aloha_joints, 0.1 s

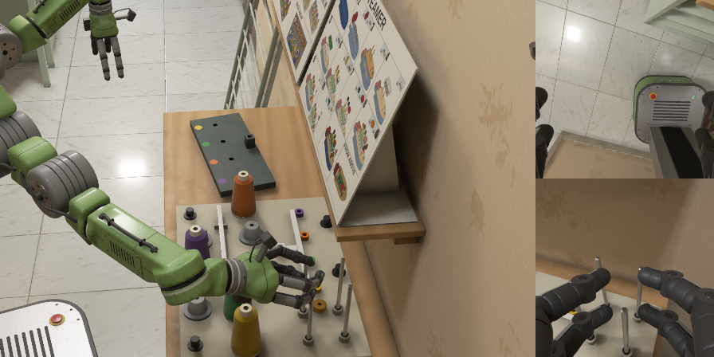R joints 64 34 43 16 89 -86 36, 561 -695 194, 91 8 -40, 8 -100 0, 22, tips 18 -19 147, 18 19 146, -18 19 146, -18 -19 146. L joints 18 -33 96 54 71 -160 143, 427 308 128, 0 0 -100, 0 -100 0, 126, tips 18 74 147, 18 -74 147, -18 -74 147, -18 74 147. Torso joints 732. Base. Camera 123 -1537 1144, 31 73 -61, 92 -38 1
[0.313, -0.574, 1.669, 0.950, 1.235, -2.796, 2.492, 1.00, 0.018, 0.074, 0.147, 0.018, -0.074, 0.147, -0.018, -0.074, 0.147, -0.018, 0.074, 0.147, 1.120, 0.600, 0.749, 0.271, 1.554, -1.493, 0.632, 0.18, 0.018, -0.019, 0.147, 0.018, 0.019, 0.146, -0.018, 0.019, 0.146, -0.018, -0.019, 0.146, 0.732, 0.000, 0.000, 0.000]

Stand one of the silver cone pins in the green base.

[0.313, -0.574, 1.668, 0.949, 1.235, -2.796, 2.492, 1.00, 0.018, 0.074, 0.147, 0.018, -0.074, 0.147, -0.018, -0.074, 0.147, -0.018, 0.074, 0.147, 1.106, 0.610, 0.708, 0.271, 1.541, -1.458, 0.600, 0.18, 0.018, -0.019, 0.146, 0.018, 0.019, 0.146, -0.018, 0.020, 0.147, -0.018, -0.020, 0.147, 0.732, 0.000, 0.000, 0.000]
